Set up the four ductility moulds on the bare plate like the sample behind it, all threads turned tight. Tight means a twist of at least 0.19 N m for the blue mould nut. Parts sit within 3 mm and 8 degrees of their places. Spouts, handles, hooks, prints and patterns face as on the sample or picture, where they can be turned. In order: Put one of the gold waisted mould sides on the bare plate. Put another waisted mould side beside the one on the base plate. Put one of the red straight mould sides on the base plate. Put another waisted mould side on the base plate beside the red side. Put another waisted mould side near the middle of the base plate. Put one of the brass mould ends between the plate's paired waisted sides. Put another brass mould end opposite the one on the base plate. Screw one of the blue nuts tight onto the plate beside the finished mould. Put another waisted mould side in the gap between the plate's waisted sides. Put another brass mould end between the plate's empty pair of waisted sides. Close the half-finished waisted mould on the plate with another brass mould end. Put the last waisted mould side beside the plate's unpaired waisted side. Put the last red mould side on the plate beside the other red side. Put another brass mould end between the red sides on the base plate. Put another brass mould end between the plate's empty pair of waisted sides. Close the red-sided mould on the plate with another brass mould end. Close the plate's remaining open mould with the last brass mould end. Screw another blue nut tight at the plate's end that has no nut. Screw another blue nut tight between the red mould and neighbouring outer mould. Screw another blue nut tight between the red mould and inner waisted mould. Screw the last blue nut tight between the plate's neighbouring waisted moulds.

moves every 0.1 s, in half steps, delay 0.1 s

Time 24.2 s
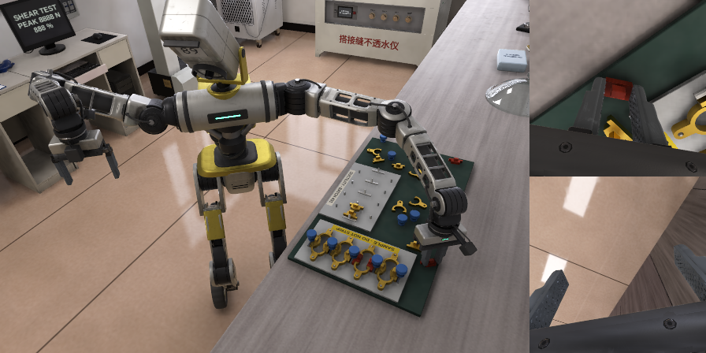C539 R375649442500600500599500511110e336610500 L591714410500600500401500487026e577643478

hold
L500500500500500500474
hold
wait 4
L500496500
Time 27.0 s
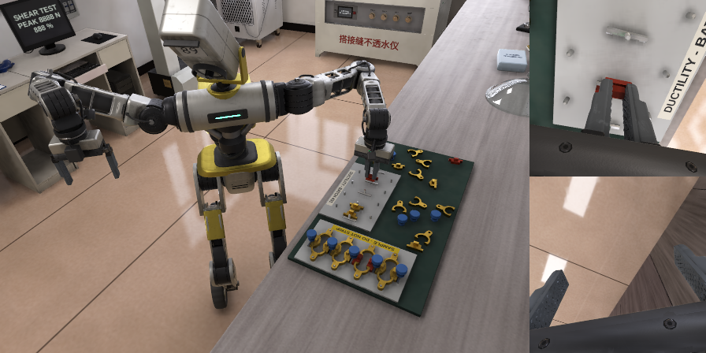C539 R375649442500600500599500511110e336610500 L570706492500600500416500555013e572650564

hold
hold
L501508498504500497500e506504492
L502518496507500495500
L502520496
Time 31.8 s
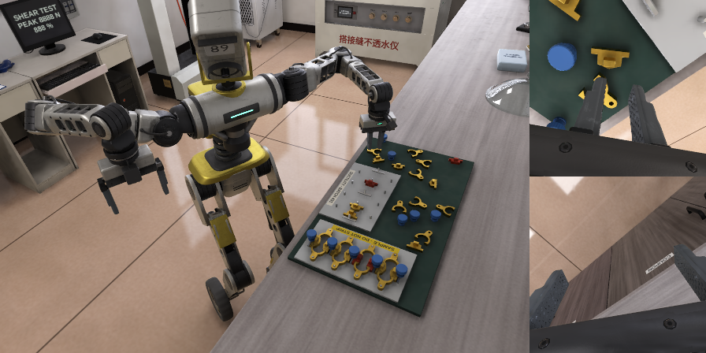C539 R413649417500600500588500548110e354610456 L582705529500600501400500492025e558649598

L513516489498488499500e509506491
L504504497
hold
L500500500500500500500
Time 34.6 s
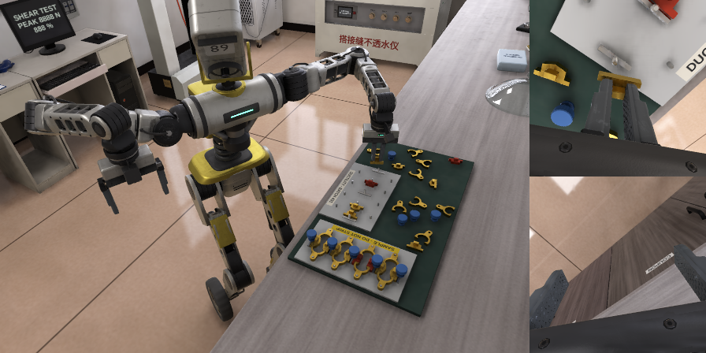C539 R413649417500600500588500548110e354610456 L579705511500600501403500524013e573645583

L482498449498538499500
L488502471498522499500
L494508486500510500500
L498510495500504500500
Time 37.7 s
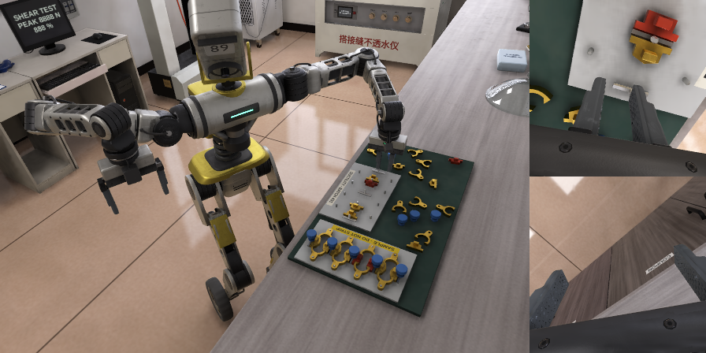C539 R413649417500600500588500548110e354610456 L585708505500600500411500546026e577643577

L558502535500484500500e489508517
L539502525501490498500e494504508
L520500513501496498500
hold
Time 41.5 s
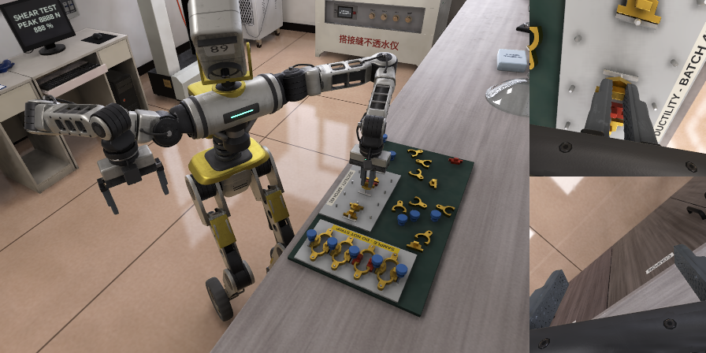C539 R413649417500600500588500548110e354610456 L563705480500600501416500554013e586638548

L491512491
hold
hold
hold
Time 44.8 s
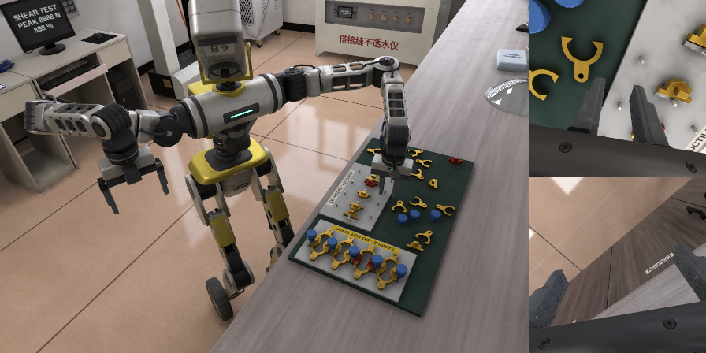C539 R413649417500600500588500548110e354610456 L580708471499600500409499541027e586639542

L543500482499490497500
L520500492
hold
L500500500500500500500
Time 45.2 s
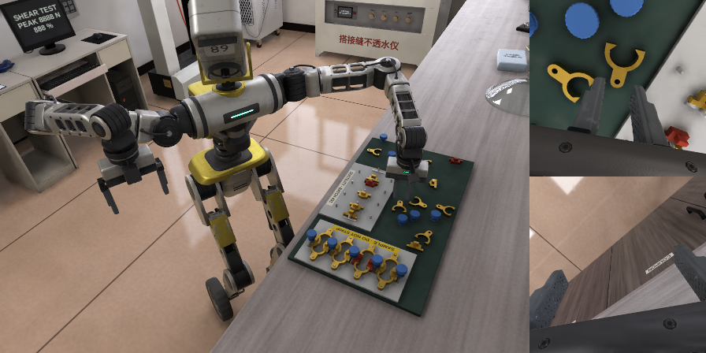C539 R413649417500600500588500548110e354610456 L588708468500600500406500535027e586638539

hold
L500504500
L500524500
L500542500
L499538502
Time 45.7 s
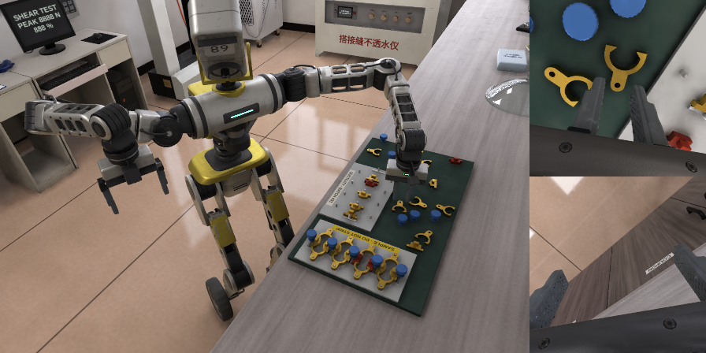C539 R413649417500600500588500548110e354610456 L588712468500600500406500535027e586639538

L500526500
L500512500
hold
L500500500
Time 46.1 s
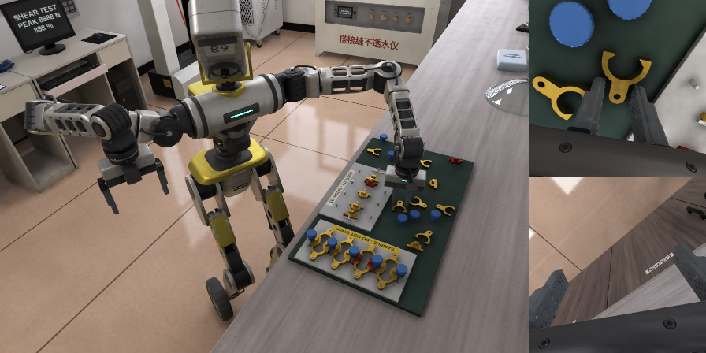C539 R413649417500600500588500548110e354610456 L588717468500600500406500535027e586641537

hold
L500500500500500500473
hold
hold
hold
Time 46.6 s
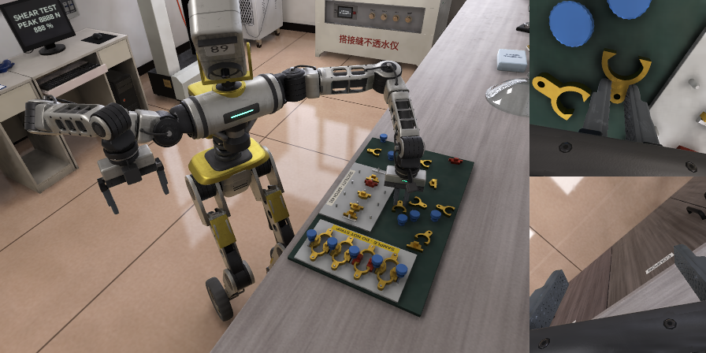C539 R413649417500600500588500548110e354610456 L588717468500600500406500535015e586641537

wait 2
L500496500
L500478500
L496460500500496500500
L478464499500482500500
L452478501500462500500
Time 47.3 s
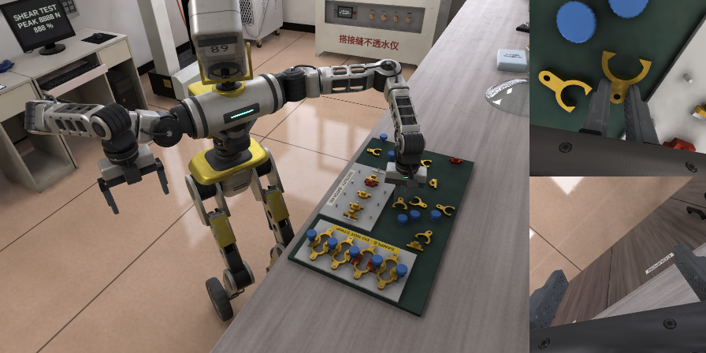C539 R413649417500600500588500548110e355610456 L588712468500600500406500534015e586640538

L420482501500438500500
L399484503500420500500e499488486
L393490502500414500500e499488477
L394496500500414500500e496492464
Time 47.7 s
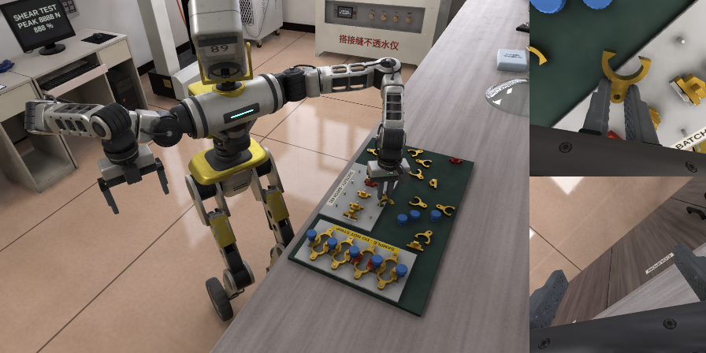C539 R413649417500600500588500548110e355609456 L571708469500600500400500491015e586638538

L393502502499414502500e497496460
L394500503499414502500e491496448
L415500502501430503500
L444502502502452501500
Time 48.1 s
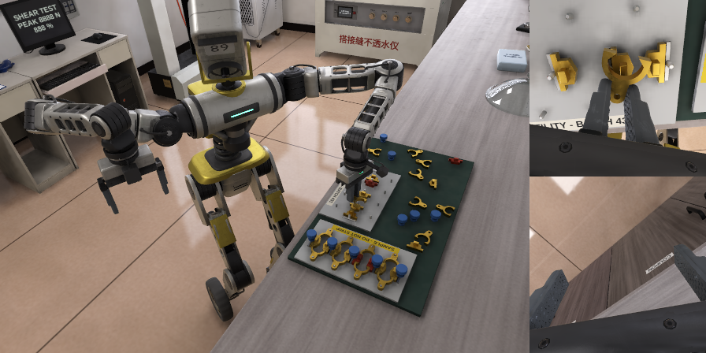C539 R413649417500600500588500548110e354609456 L548707469500600499426500432015e585636528

L470508500500472500500
L487520500500488500500
L494518499500496500500
hold
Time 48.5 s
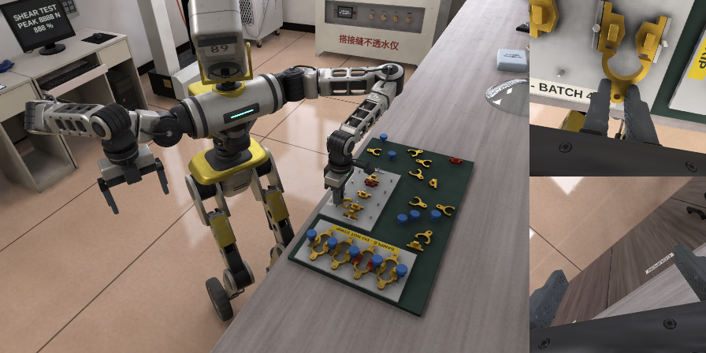C539 R413649417500600500588500548110e355610456 L539710469500600500445500417015e584637522

hold
L502504501
L502508501
L500512500
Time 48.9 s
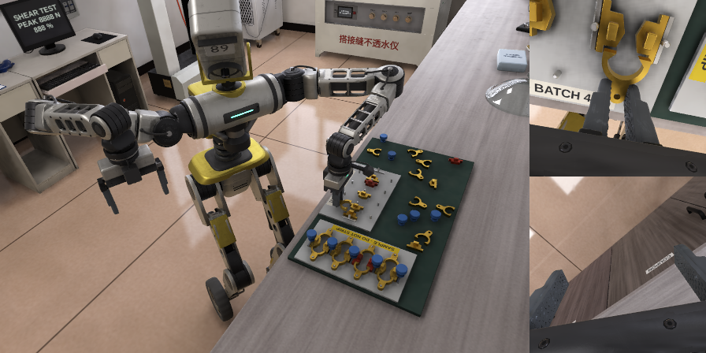C539 R413649417500600500588500548110e354610456 L539711469500600500445500416015e584638522

L500514500
L500514500
L500512500
L500508500
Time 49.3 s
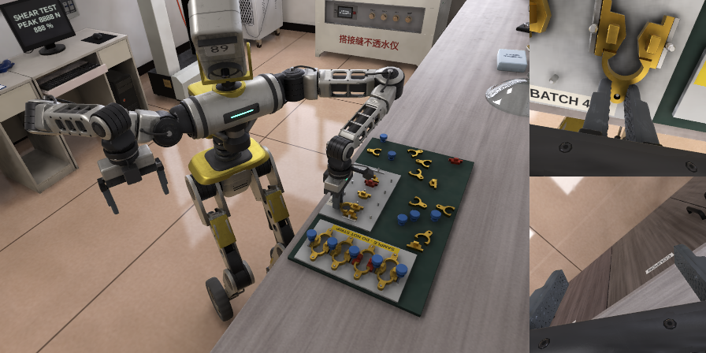C539 R413649417500600500588500548110e354610456 L539714469500600500445500416015e584639522

hold
hold
L500500500500500500512
hold
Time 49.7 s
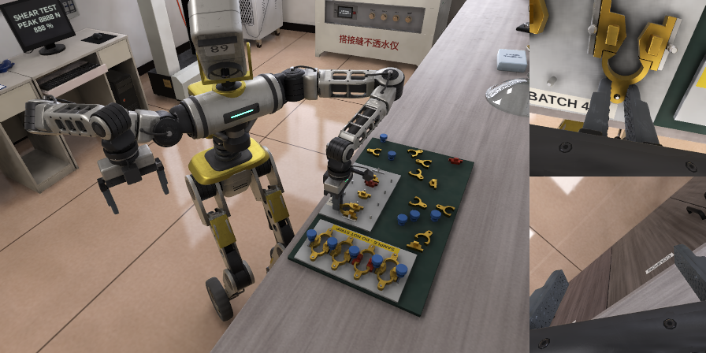C539 R413649417500600500588500548110e354610456 L539715469500600500445500416015e584640521

hold
hold
L500486500
L500460500
L513456493500492500500
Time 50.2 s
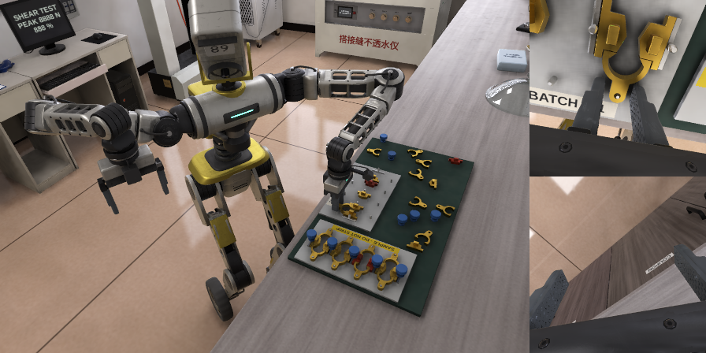C539 R413649417500600500588500548110e354610456 L539714469500600500445500416027e584639522

L534478482500478500500
L563496463500462500500
L591502449500448500500e502498505
L603502442500438500500e498494495
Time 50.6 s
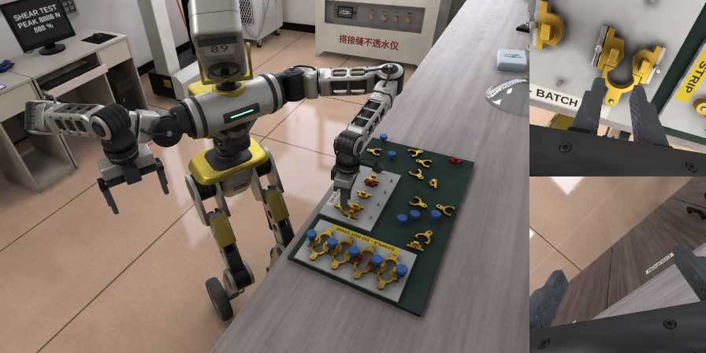C539 R413649417500600500588500548110e354610456 L547708464500600500459500409027e585637524

L607500439500434500500
L608500437500434500500
L610500438500436500500
L607502439501436498500
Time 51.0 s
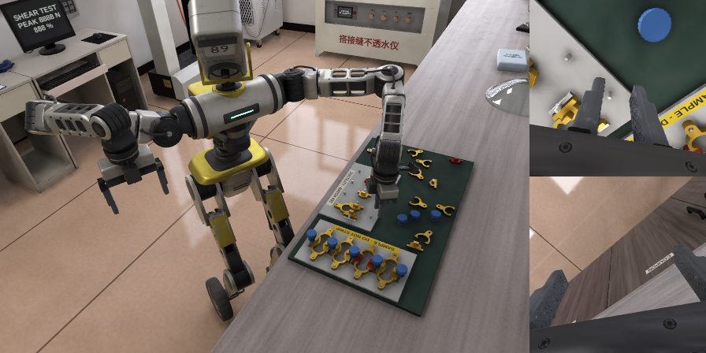C539 R413649417500600500588500548110e355610456 L570708451499600500508500400027e584637520

L604502440499438497500
L593502448498444499500
L571502461498458499500
L543502475499474497500
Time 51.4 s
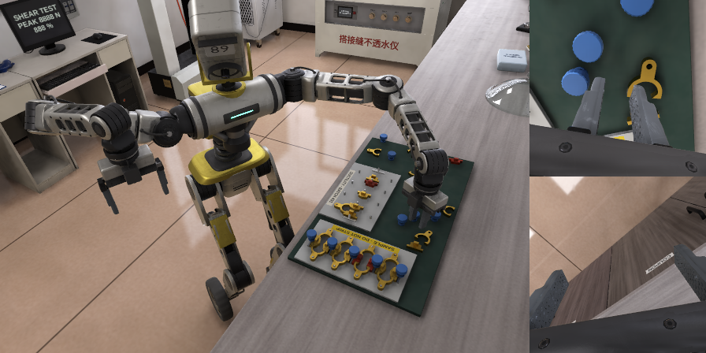C539 R413649417500600500588500548110e355610456 L593708439499600500552501415027e579640508

L518500487
hold
L500502500500500500500
hold
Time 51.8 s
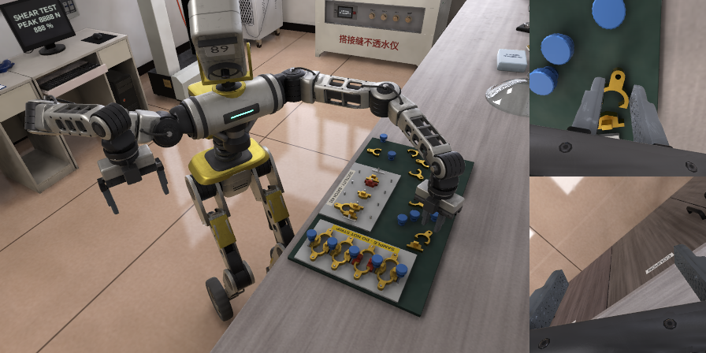C539 R413649417500600500588500548110e355610456 L599708435500600500562500421027e577642503

L498500499
hold
hold
hold
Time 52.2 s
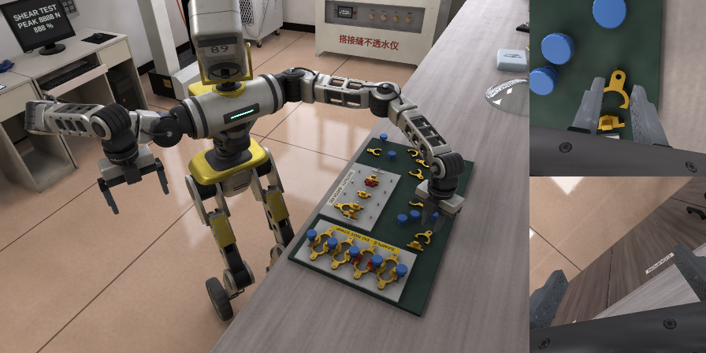C539 R413649417500600500588500548110e355610456 L599708435500600500562500421027e577642503

L498500499
hold
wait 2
L500522500
L500542500
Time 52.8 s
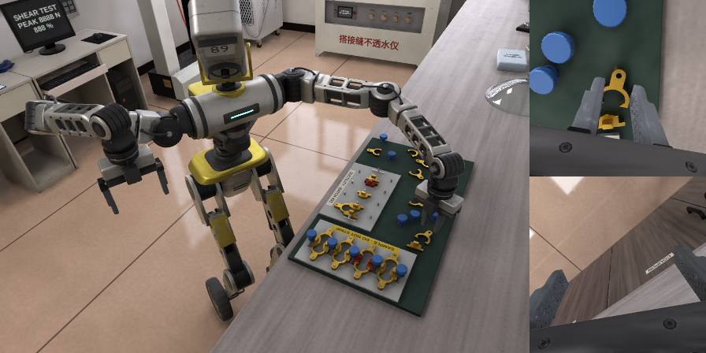C539 R413649417500600500588500548110e355610456 L599709435500600500562500421027e577642503

L500542500
L501528498
L500512500
hold
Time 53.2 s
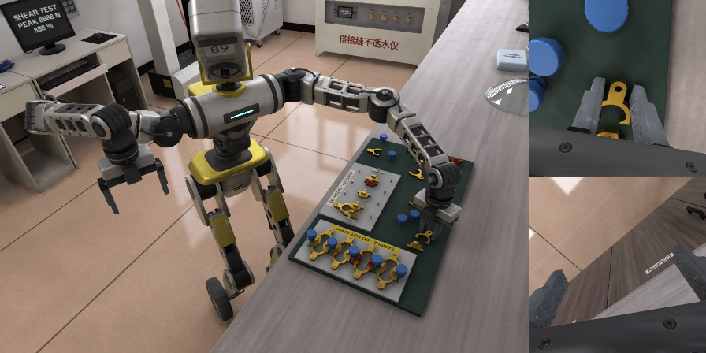C539 R413649417500600500588500548110e355610456 L599717435500600500562500421027e576646502

hold
L500500500
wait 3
L502502501
hold
L500500500
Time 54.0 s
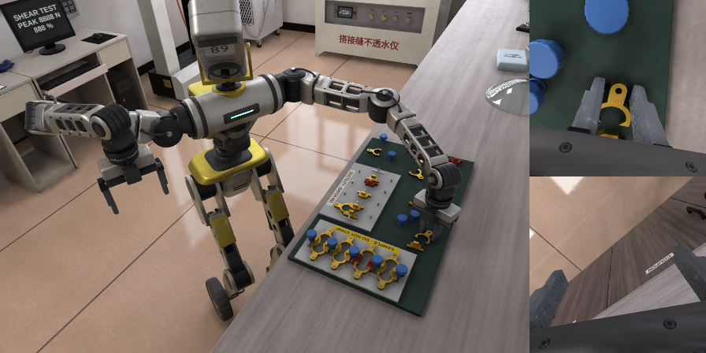C539 R413649417500600500588500548110e355610456 L599717435500600500562500421027e576646502

hold
hold
L500500500500500500473
hold
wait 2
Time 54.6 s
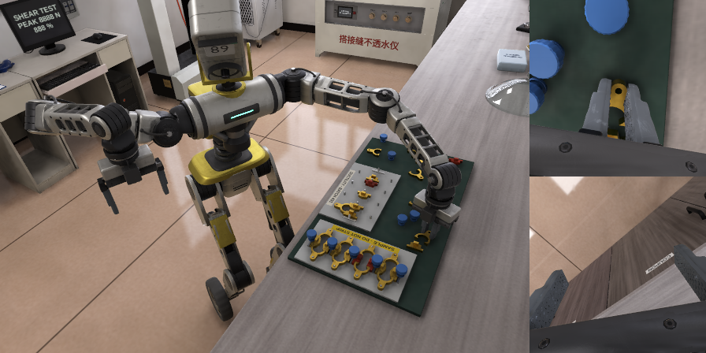C539 R413649417500600500588500548110e355610456 L599717435500600500562500421015e576646502

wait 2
L500484500
L500458500
L490450506500510500500
L472466515500526500500
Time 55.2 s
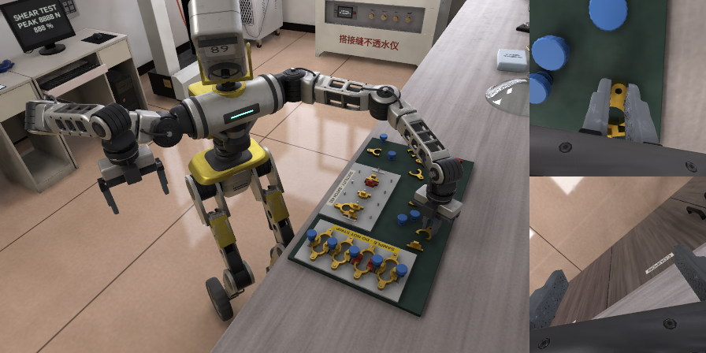C539 R413649417500600500588500548110e355610456 L599711435500600500561500421015e576644503

L450484526500546500500
L429494535500566500500
L418498543500578500500e519482544
L416498544502582501500
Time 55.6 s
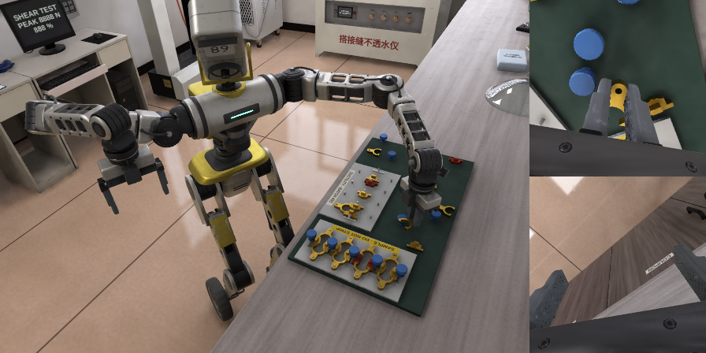C539 R413649417500600500588500548110e355610456 L586708442501600500524499403015e581640511

L414500543502582501500
L413500544501582503500
L426498538501570503500
L447498526502548501500
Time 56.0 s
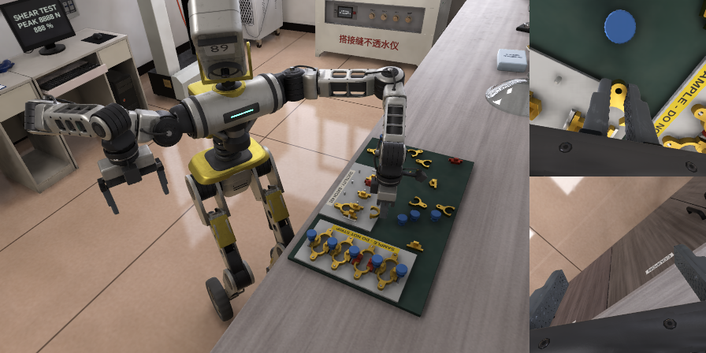C539 R413649417500600500588500548110e354610456 L567708451500600500463500407015e584637520

L469506515500528500500
L485518508500514500500
L494520503502506501500
L497512501
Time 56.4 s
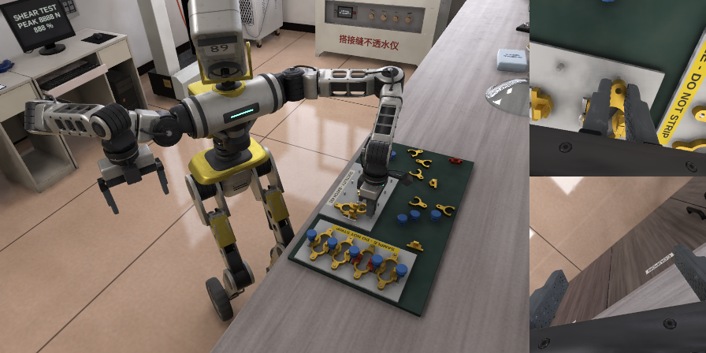C539 R413649417500600500588500548110e354610456 L561710454500600500446500416015e584638521

hold
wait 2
L501502498
L501508498
L500512500
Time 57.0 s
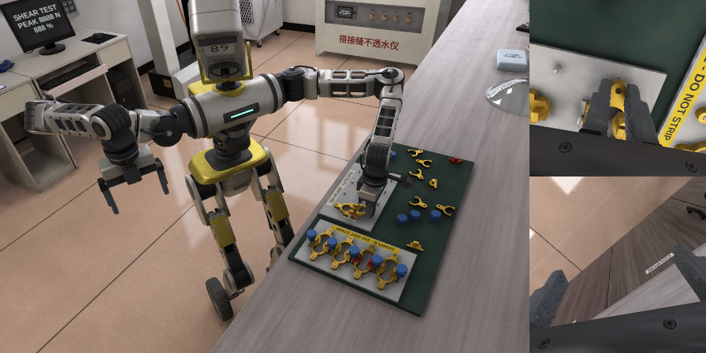C539 R413649417500600500588500548110e354610456 L561711454500600500445500416015e584639521

L500514500
L500514500
L500518500
hold
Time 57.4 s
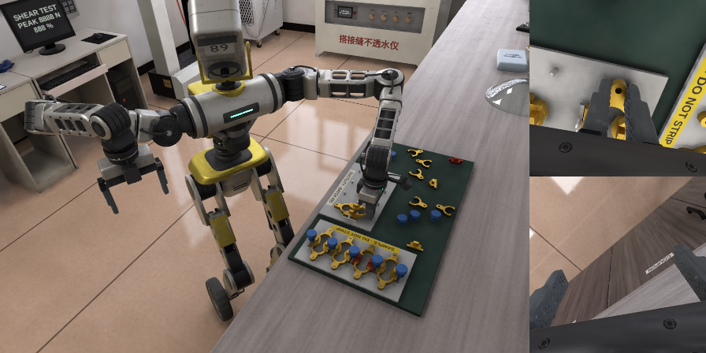C539 R413649417500600500588500548110e354609456 L561713454499600500446500416016e584640520

hold
hold
L500494500
L500480500
L500480500
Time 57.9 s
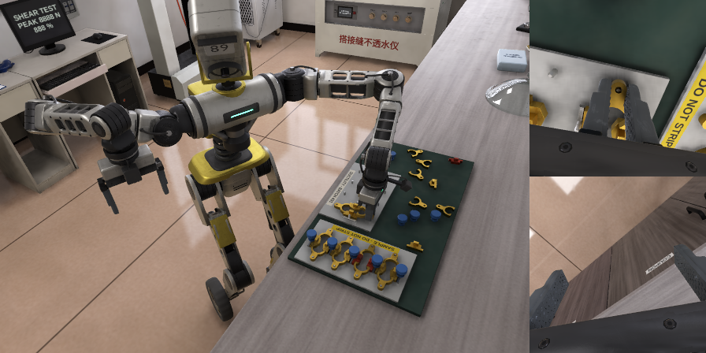C539 R413649417500600500588500548110e354610456 L561713454500600500446500416015e584640520

hold
L500498500
hold
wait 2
L503502499481500472500
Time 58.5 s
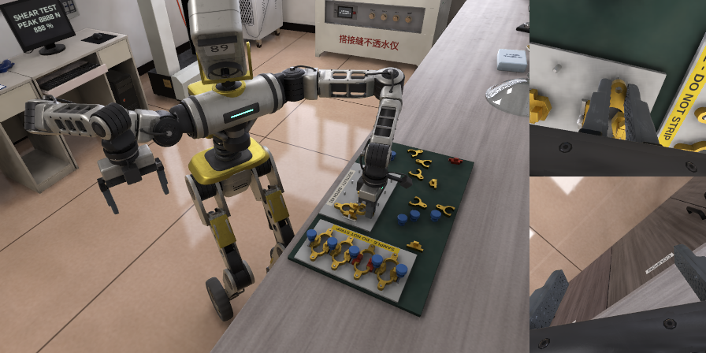C539 R413649417500600500588500548110e354610456 L561711454500600500445500416015e584639521

L503502499466502448500
L498500499474502464500e502490505
L498504499490500488500
hold
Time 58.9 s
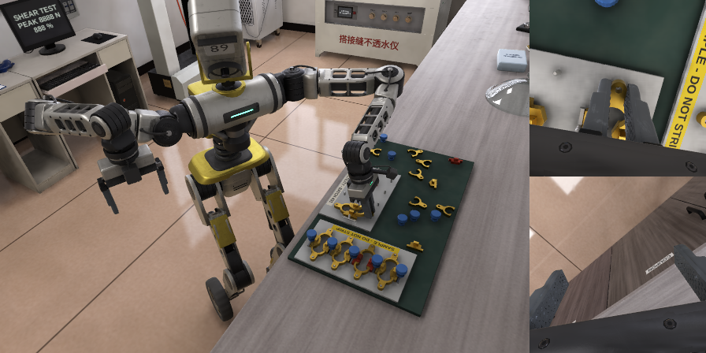C539 R413649417500600500588500548110e354609456 L561711454524596484445500417015e584638522

L497504501501500503500
L497506501504500509500
L500512500510500515500
L501514498510500515500
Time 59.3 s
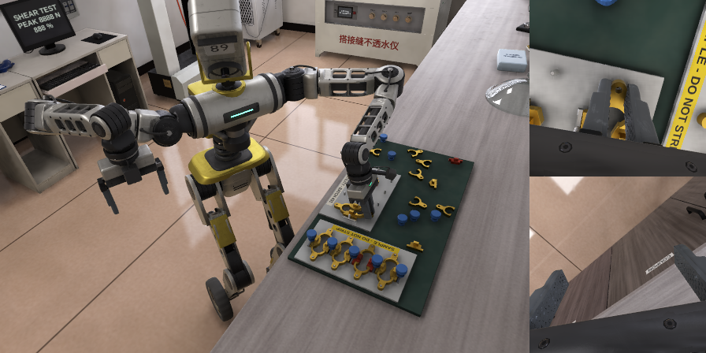C539 R413649417500600500588500548110e354609456 L561712454522596485445499416015e584638522

L500512500508500511500
L500506500503500506500
hold
hold
